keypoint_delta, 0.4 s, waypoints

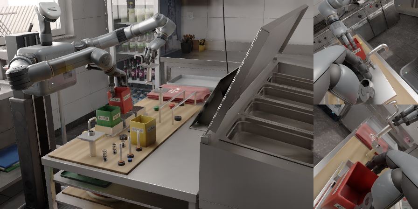R -194 465 1665, 12 99 6, 44 -10 89, 79, tips 17 -1 124, 28 95 125, 6 94 125, -13 42 57. L -48 374 1948, -20 98 8, 54 4 84, 15, tips 16 -32 123, 25 -61 124, 6 -65 124, -14 -42 56. Base. Camera 649, -1 31 95, 100 2 0

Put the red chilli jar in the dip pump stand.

R497508501512499510496502485t501519501i499490501m500491500r500500500 L500499500492500487508501512t504472489i499513495m500517492r500500500 B500500500
